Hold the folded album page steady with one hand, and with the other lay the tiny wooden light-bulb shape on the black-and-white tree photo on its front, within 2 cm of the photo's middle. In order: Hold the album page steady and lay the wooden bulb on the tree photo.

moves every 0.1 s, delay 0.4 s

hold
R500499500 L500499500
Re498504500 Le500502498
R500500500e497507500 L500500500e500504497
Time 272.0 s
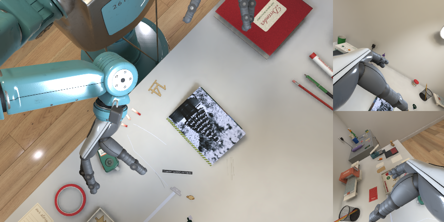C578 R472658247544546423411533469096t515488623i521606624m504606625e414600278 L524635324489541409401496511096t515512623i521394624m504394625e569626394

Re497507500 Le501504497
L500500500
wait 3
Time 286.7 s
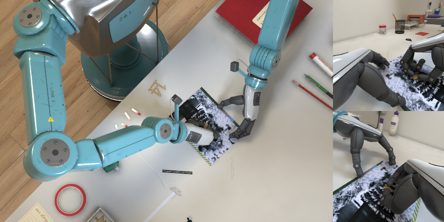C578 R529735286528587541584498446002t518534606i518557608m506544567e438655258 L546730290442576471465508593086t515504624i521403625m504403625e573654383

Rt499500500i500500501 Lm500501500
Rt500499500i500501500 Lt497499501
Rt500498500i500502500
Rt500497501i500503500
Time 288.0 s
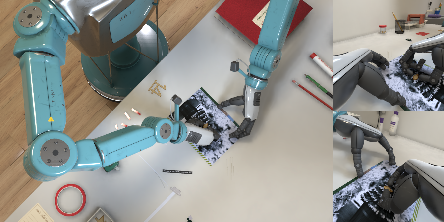C578 R529735286528587541584499445008t518530606i518561608m506544567e438655258 L546730290442576471465508593085t515503625i521403625m504403625e572654383

R481469488505500498500t498492504m500500501e469478501 L499488500t502500500m500499500
R474469483506500497500m500500501 L498488499
R468471479506499496500 L498487498
R465475477506499496500 L499486499
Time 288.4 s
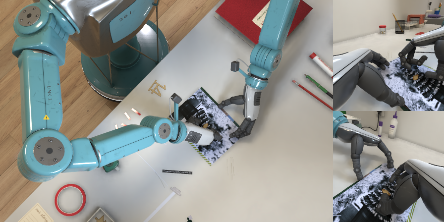C578 R528729286529586541584498445023t517520607i517573608m506543573e436649258 L546728290442576471465508593085t513503624i521403625m504404625e572652383

R466479478506500497500 L500484501
R469484480506500497500 L501481503
R475488483504500498500 L505478510
R480492487503500499500 L509476519
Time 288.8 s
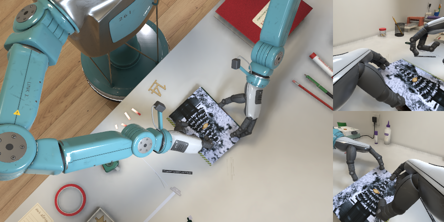C578 R518716279533582548584498445036t515512611i515582613m506544574e421640260 L545723290442576471465508593085t514503624i521403625m504403625e572647383

R487495492502500499500 L512478524e503476524
L512483525e503482525
R499500499 L510489523e503486522
L508493519e503491518
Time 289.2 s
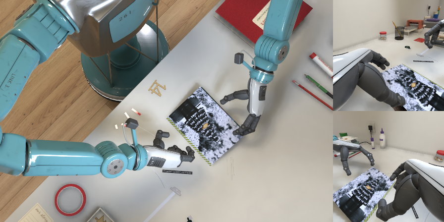C578 R505708271537576554584498445036t515512611i515582613m506544574e410629265 L546715291442576471465508593085t514503624i521403625m504403625e570639385

R500500500 L506496513e503497512
Le501499504
L500500501
hold
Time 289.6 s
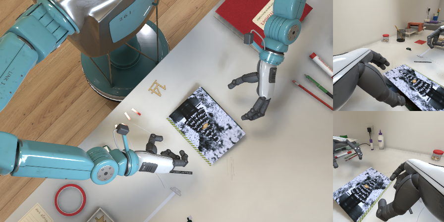C578 R502706269538574555583498445036t515512611i515582613m506544574e408628266 L551707301442576471465509593085t514503624i521403625m504403625e572631395

L500500500
hold
hold
hold
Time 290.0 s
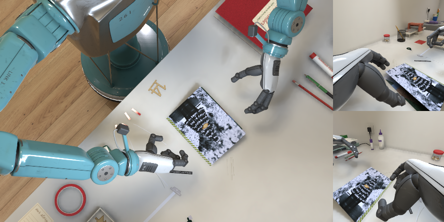C578 R502706269538574555584498445036t515512611i515582613m506544574e408627266 L552706305442576471465508593085t514503624i521403625m504403625e573630398

hold
hold
hold
hold
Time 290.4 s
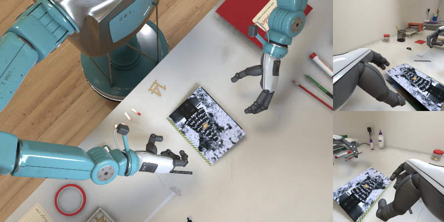C578 R502706269538574555584498445036t515512611i515582613m506544574e408627266 L552706305442576471465508593085t514503624i521403625m504403625e573630398

hold
hold
hold
hold
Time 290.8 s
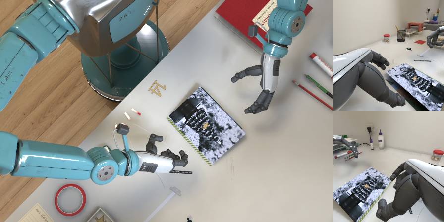C578 R502706269538574555584498445036t515512611i515582613m506544574e408627266 L552706305442576471465508593085t514503624i521403625m504403625e573630398

hold
